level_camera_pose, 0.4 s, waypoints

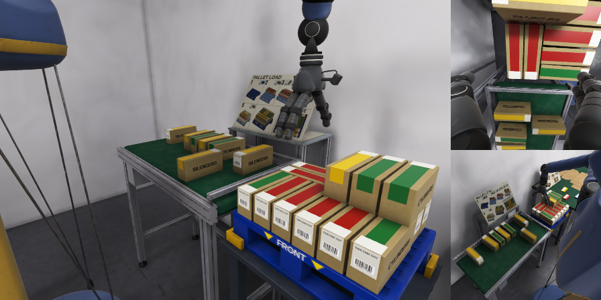R 236 161 709, 1 100 -1, -78 0 -63, 152, tips 0 -108 166, 15 106 168, -15 106 168. Base. Camera 372, -1 30 96, 100 2 0
R559540427501600499422500437152t500500500i500500500m500500500 B500500500

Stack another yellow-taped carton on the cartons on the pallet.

R538545460500600500423500436152
